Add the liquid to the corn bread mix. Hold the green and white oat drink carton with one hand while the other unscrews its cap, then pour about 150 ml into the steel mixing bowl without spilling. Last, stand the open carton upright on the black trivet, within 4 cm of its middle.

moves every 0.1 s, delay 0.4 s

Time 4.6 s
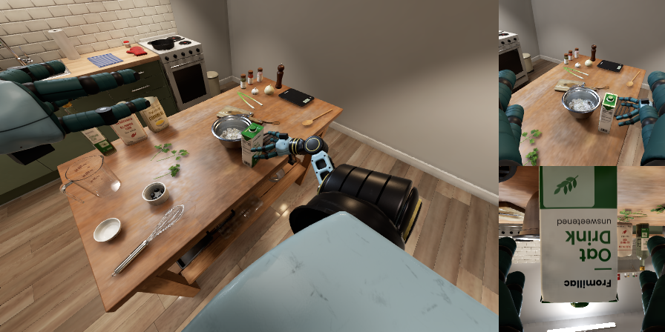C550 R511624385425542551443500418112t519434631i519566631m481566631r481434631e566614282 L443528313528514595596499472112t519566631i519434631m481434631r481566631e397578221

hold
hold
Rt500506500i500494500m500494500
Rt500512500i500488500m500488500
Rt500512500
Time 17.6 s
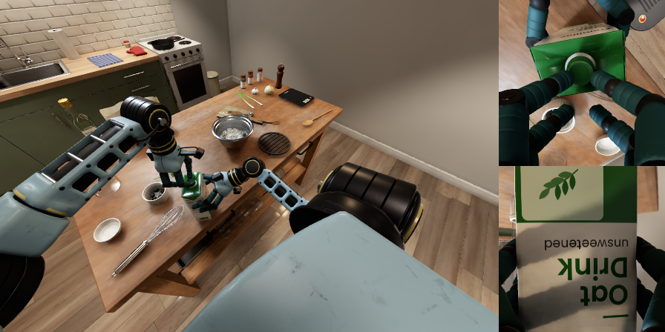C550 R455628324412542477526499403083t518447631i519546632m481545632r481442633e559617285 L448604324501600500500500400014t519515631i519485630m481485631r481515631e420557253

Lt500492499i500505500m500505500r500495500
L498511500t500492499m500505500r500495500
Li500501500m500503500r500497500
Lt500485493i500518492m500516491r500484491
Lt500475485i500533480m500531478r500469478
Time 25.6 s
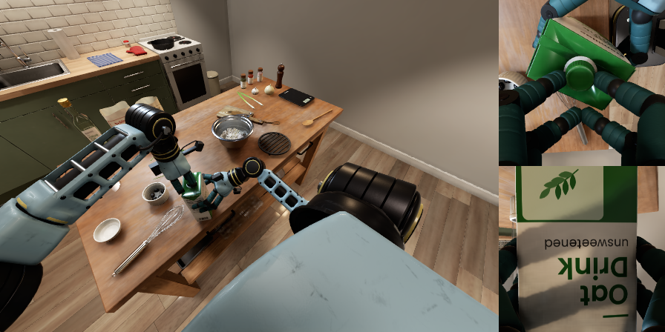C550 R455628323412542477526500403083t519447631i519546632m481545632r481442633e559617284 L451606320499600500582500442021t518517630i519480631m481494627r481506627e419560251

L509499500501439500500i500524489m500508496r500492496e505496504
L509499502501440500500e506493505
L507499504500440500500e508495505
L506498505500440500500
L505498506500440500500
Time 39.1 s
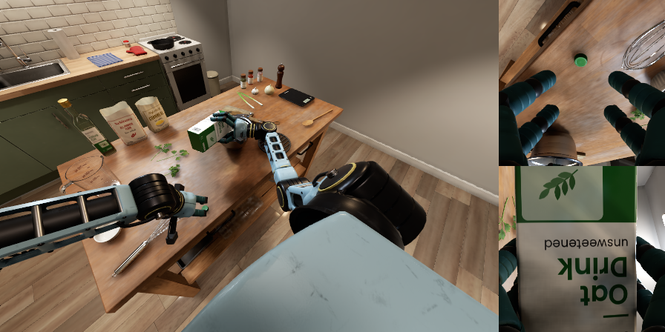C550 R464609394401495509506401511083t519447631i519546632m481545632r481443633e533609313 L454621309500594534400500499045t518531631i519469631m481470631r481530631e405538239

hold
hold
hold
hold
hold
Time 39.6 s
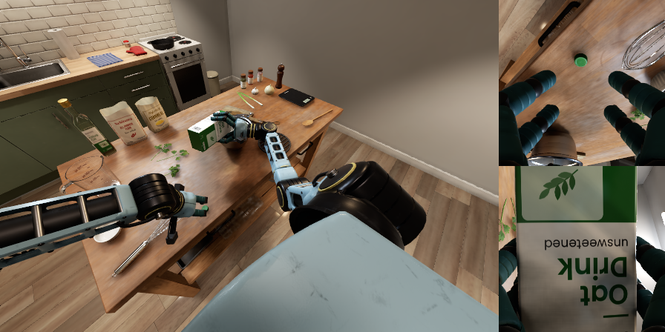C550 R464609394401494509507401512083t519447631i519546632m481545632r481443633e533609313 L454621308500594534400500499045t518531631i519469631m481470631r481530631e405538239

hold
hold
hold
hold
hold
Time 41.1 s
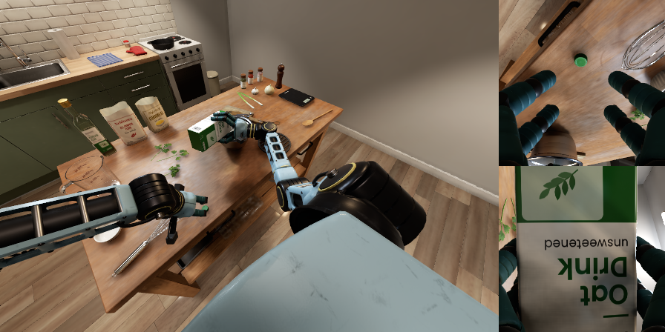C550 R464609394401494509507401512083t519447631i519546632m481545632r481443633e533609313 L454621309500594534400500499045t518531631i519469631m481470631r481530631e405538239

hold
hold
hold
hold
R500499497503500499500
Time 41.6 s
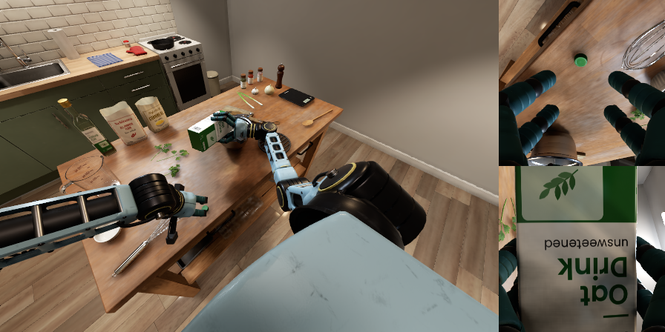C550 R464609394401494509507401512083t519447631i519546632m481545632r481443633e533609313 L454621309500594534400500499045t518531631i519469631m481470631r481530631e405538239

R499500497507500497500
R499501496512500494500
R499502496516500491500
R499502496518500489500
R500502497520500488500
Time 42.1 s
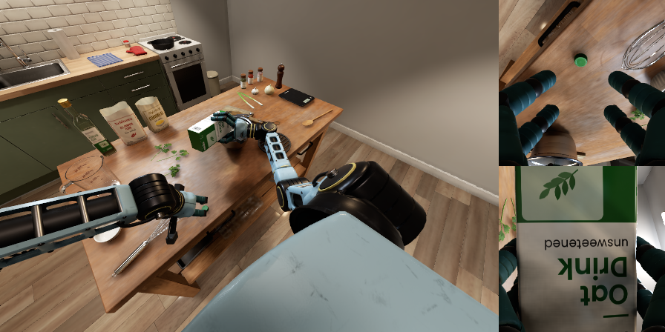C550 R464609394401495509505401509083t519447631i519546632m481545632r481443633e533609313 L454621309500594534400500499045t518531631i519469631m481470631r481530631e405538239

R500500498520500488500
R500500498520500489500
R501499499520500489500
R502498500520500489500
R503496502520500488500
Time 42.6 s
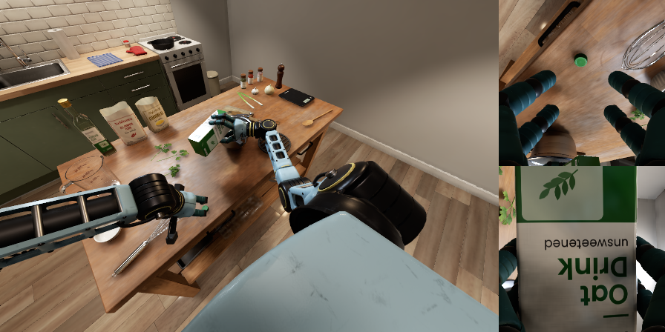C550 R464611394401508510490402482083t519447631i519546632m481545632r481443633e536610313 L454621308500594534400500499045t518531631i519469631m481470631r481530631e405538239

R503494502520500489500
R503490503520500489500
R504484504520500489500
R504471504519500489500
R505458504517500490500e506491513
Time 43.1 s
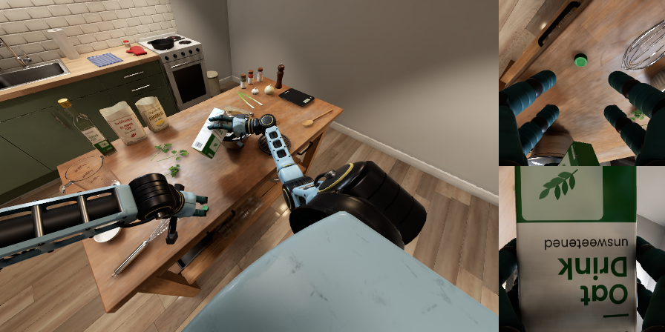C550 R464611395403522514474415455083t519447631i519546632m481545632r481443633e539609314 L454621309500594534400500499045t518531631i519469631m481470631r481530631e405538239

R511447505513502492500e507489515
R521445506509504493500
R537457509509508492500
R551473511511511490500
R560488513513513488500
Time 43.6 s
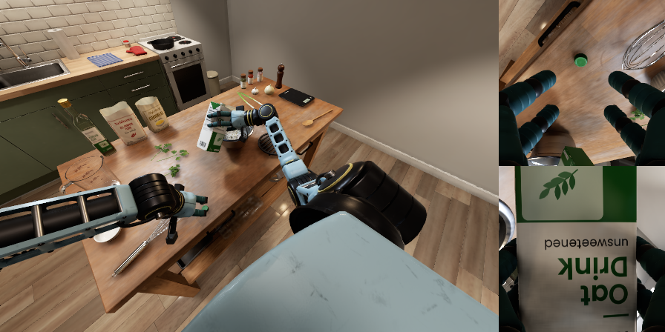C550 R467599398408532522462435434083t519447631i519546632m481545632r481444633e543607317 L454621308500594534400500499045t518531631i519469631m481470631r481530631e405539239

R563495515513513487500
R563497515513513487500
R563498515513514487500e524500489
R563499515513514486500e522501487
R563499516514514486500e519501487
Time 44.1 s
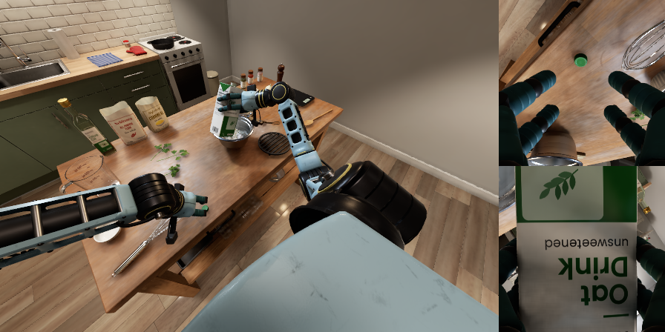C550 R487588404419541541443454432083t519447631i519546632m481545632r481444634e555604318 L454621309500594534400500499045t518531631i519469631m481470631r481530631e405538239

R563500516514514486500
R563503516513514487500
R558515514512513487500
R550530512510511489500
R533547507507508492500
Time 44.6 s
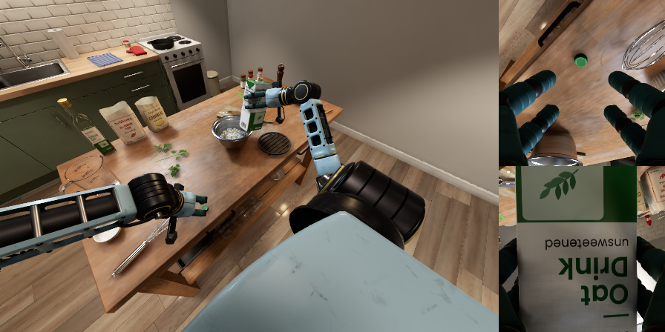C550 R514588412438544564423480439083t519447631i519546632m481545632r481444634e564604313 L454621309500594534400501499045t518531631i519469631m481470631r481530631e405538239

R518558503
R507558499e490515479
R502552498
R500540497
R500530497
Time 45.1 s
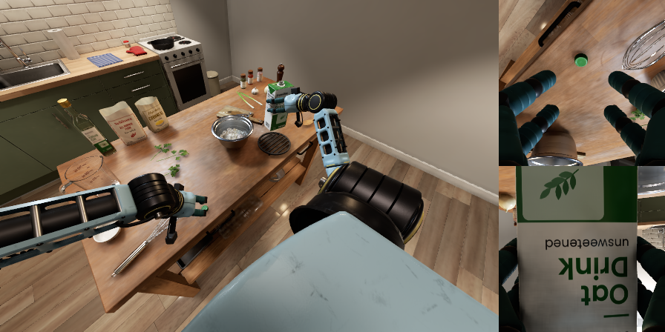C550 R532601417454542578414499449083t519447631i519546632m481545632r481444634e567607304 L454621309500594534400500499045t518531631i519469631m481470631r481530631e405538239

R500517497
hold
hold
R500498498
hold
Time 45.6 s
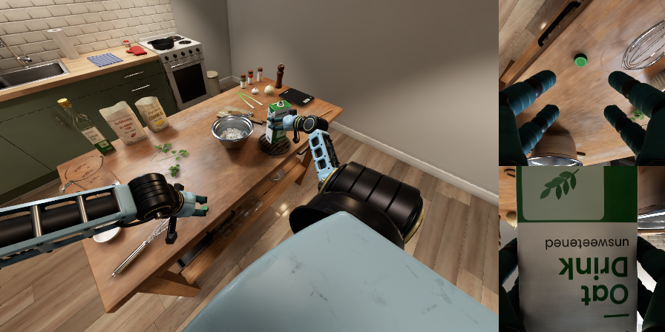C550 R533619417454543578414500450083t519447631i519546632m481545632r481444634e564611299 L454621309500594534400500499045t518531631i519469631m481470631r481530631e405538239

R500497498501500500500
hold
hold
hold
R500499498
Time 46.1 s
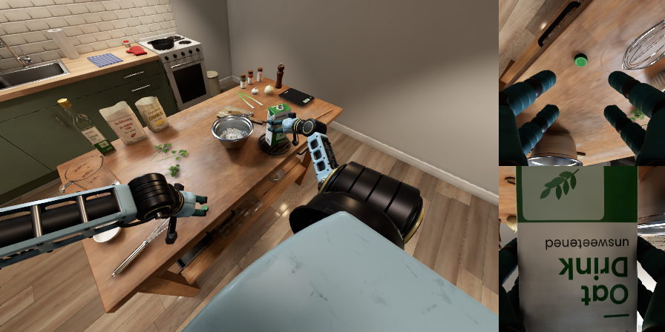C550 R533620417454543578414500450083t519447631i519546632m481545632r481444634e564611299 L454621309500594534400500499045t518531631i519469631m481470631r481530631e405538239

R500502498
R500504498
R501505498
R501505498
R500505498
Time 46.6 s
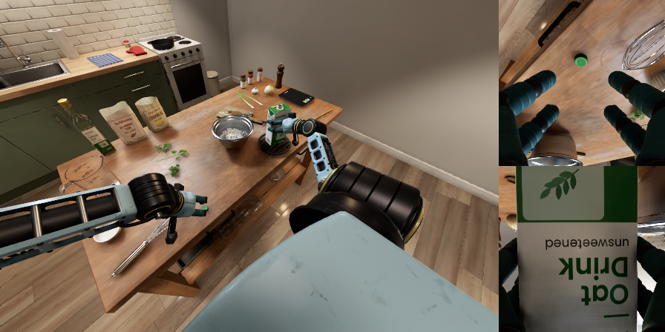C550 R533620417454542578414500450083t519447631i519546632m481545632r481444634e564611299 L454621309500594534400500499045t518531631i519469631m481470631r481530631e405538239

R500505498
R500505498
R500505498
R500505498
R500498498
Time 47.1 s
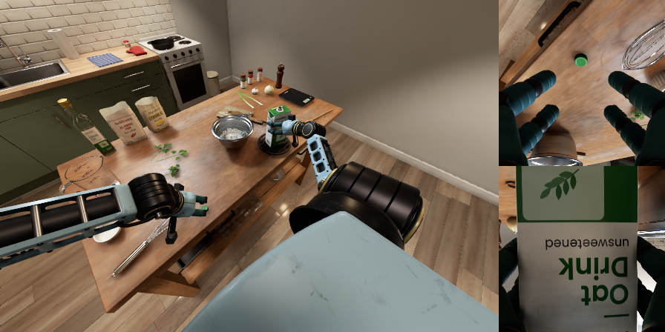C550 R533623417454542578414500450083t519447631i519546632m481545632r481444634e564611298 L454621309500594534400500499045t518531631i519469631m481470631r481530631e405538239

hold
hold
hold
hold
hold
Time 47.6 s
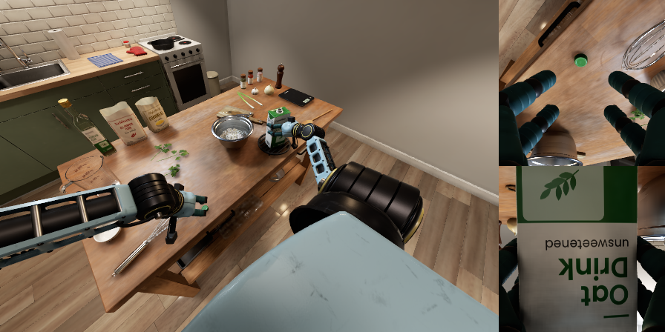C550 R533624418454542578414500450083t519447631i519546632m481545632r481444634e564611299 L454621309500594534400500499045t518531631i519469631m481470631r481530631e405539239

Ri500483499r500511502
Rt500506501i500492500m500492500r500505501
Rt500499500i500501500m500501500r500499500
Rt500497500i500502500m500502500r500497500
Rt500496500i500503500m500503500
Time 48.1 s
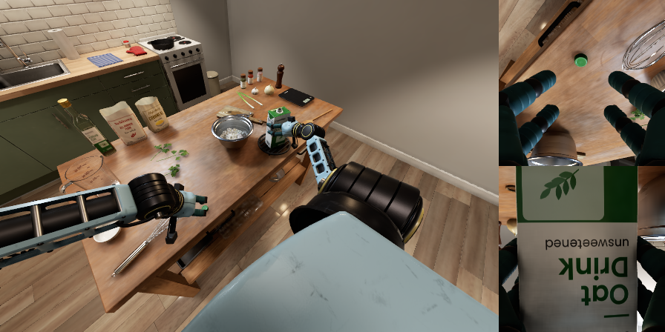C550 R533624417454542578414500450083t519447631i519546632m481545632r481444634e564611298 L454621309500594534400500499045t518531631i519469631m481470631r481530631e405538239

R500499498
Rt500499500i500501500r500501501
Rt500495500i500510500m500512500r500498500
Ri500511500m500513500r500495499
Rr500494498
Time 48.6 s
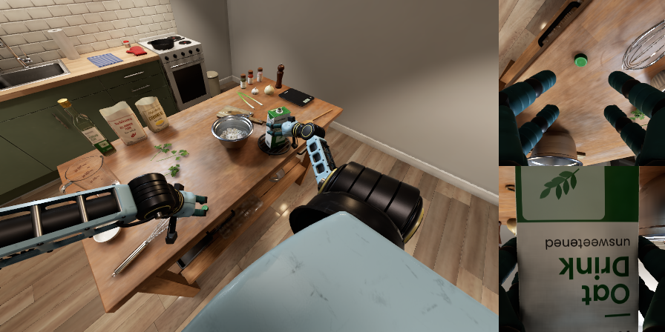C550 R533624417454542578414500450091t519443631i519550632m481549631r481440633e564611298 L454621309500594534400500499045t518531631i519469631m481470631r481530631e405538239

Rt500498500i500505500r500494498
Rt500496500i500506500m500505500r500496498
Rt500496500
Ri500503499r500499499
hold
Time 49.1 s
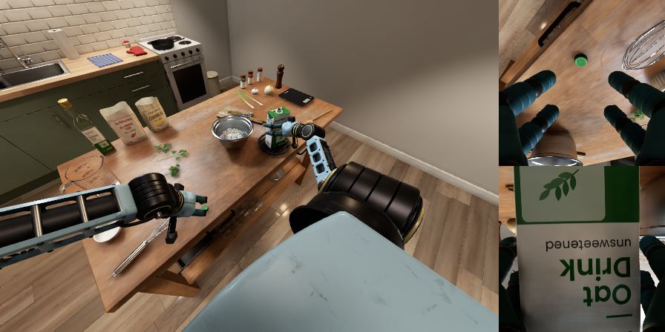C550 R533624417454542578414500450107t519438631i519561632m481562631r481434631e564611298 L454621309500594534400500499045t518531631i519469631m481470631r481530631e405539239

R502497495r500501500
R505493489
R510489481r500502501
R514486474r500502501
R516482470
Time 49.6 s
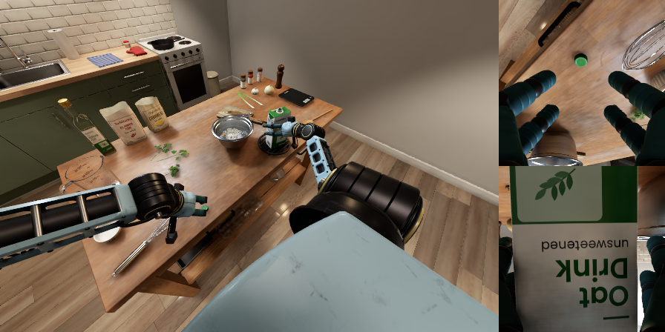C550 R533624417454542578414500450112t519434631i519565631m481566631r481431630e564611298 L454621309500594534400500499045t518531631i519469631m481470631r481530631e405539239

R517477468
R517469470
R516460472e512497484
R514455475e511495490
R511455478e510495495
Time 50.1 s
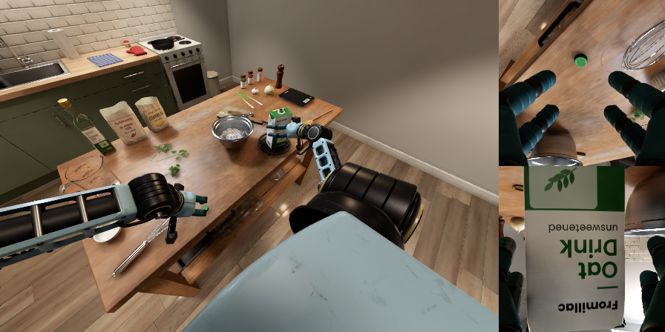C550 R538619409455542578413500450112t519434631i519566631m481566631r481433631e569612289 L454621309500594534400500499045t518531631i519469631m481470631r481530631e405538239

R509461483
R506470487
R504481492
hold
hold
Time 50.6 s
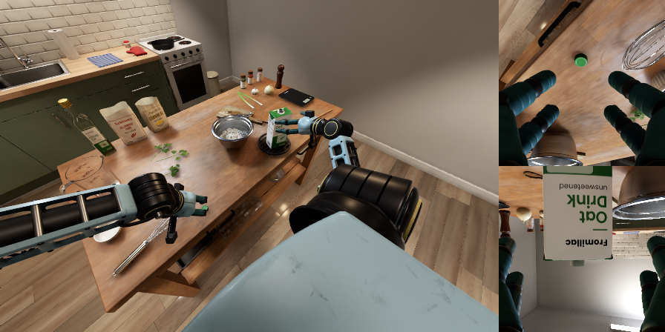C550 R545601398455542578413500450112t519434631i519566631m481566631r481433631e574610285 L454621309500594534400500499045t518531631i519469631m481470631r481530631e405539239

R500498498
hold
hold
hold
hold
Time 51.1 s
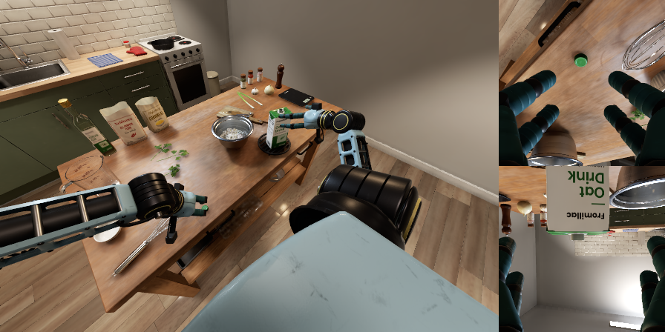C550 R546596396454542578414500450112t519434631i519566631m481566631r481433631e575609285 L454621309500594534400500499045t518531631i519469631m481470631r481530631e405539239

hold
hold
hold
hold
hold
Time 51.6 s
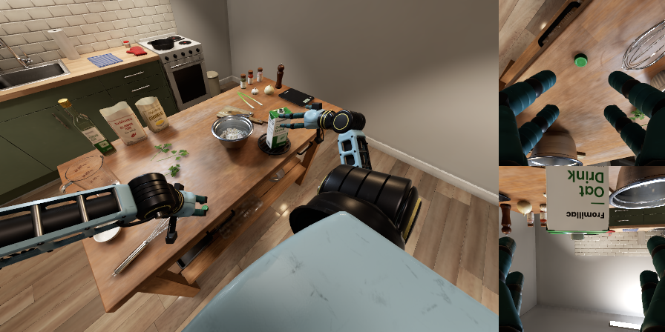C550 R546596396454542578414500450112t519434631i519566631m481566631r481433631e575609285 L454621309500594534400500499045t518531631i519469631m481470631r481530631e405539239

hold
hold
hold
hold
hold
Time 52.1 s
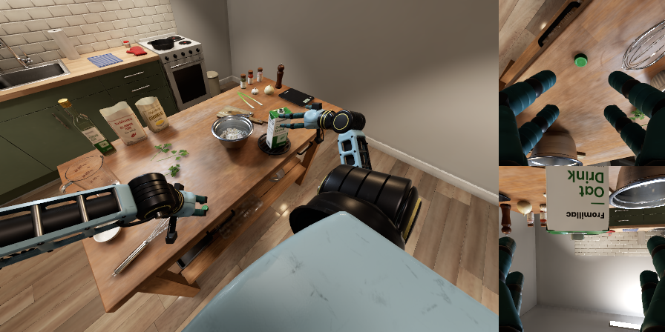C550 R546596396454542578414500450112t519434631i519566631m481566631r481433631e575609285 L454621309500594534400500499045t518531631i519469631m481470631r481530631e405539239

hold
hold
hold
hold
hold
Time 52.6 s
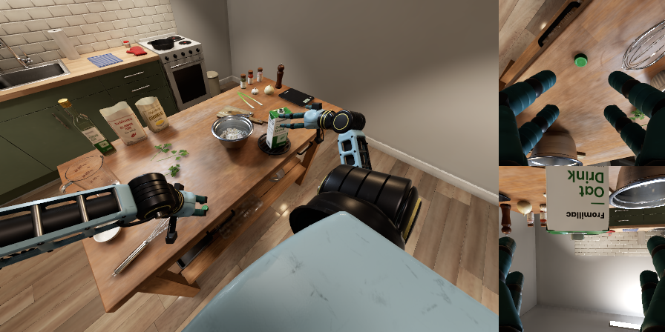C550 R546596396454542578414500450112t519434631i519566631m481566631r481433631e575609285 L454621309500594534400500499045t518531631i519469631m481470631r481530631e405539239

done
